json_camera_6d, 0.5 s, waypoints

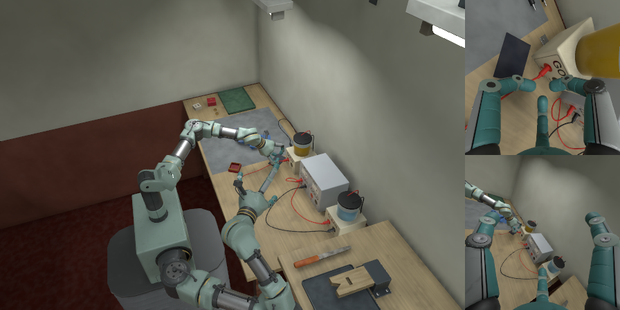R 102 86 1092, 37 -59 72, 93 20 -31, 142, tips 0 -82 147, 71 41 147, -71 41 147. L 248 7 1756, 68 42 60, 69 -65 -32, 24, tips 0 20 133, 18 -10 132, -17 -10 133. Base. Camera 1285, -8 -74 -67
{"right": {"position": [0.102, 0.086, 1.092], "rotation": [-0.041, -0.783, -0.621, 0.929, 0.199, -0.311], "gripper": 0.142, "thumb": [0.000, -0.082, 0.147], "index": [0.071, 0.041, 0.147], "middle": [-0.071, 0.041, 0.147]}, "left": {"position": [0.248, 0.007, 1.756], "rotation": [-0.255, -0.632, 0.732, 0.689, -0.650, -0.320], "gripper": 0.024, "thumb": [0.000, 0.020, 0.133], "index": [0.018, -0.010, 0.132], "middle": [-0.017, -0.010, 0.133]}, "base": [0.000, 0.000, 0.000]}

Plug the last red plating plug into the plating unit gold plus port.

{"right": {"position": [0.102, 0.086, 1.092], "rotation": [-0.041, -0.782, -0.621, 0.929, 0.199, -0.312], "gripper": 0.142, "thumb": [0.000, -0.082, 0.147], "index": [0.071, 0.041, 0.147], "middle": [-0.071, 0.041, 0.147]}, "left": {"position": [0.184, -0.041, 1.689], "rotation": [-0.255, -0.632, 0.732, 0.689, -0.650, -0.320], "gripper": 0.024, "thumb": [0.000, 0.020, 0.133], "index": [0.018, -0.011, 0.133], "middle": [-0.018, -0.010, 0.133]}, "base": [0.000, 0.000, 0.000]}
